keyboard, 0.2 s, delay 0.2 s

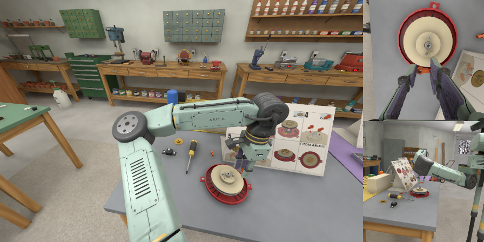R 223 403 292, 1 100 -1, 0 1 100, 26. Base. Camera 511, 0 55 83, 100 0 0

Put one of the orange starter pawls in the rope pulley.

> a2 f4 w1 e1 x10
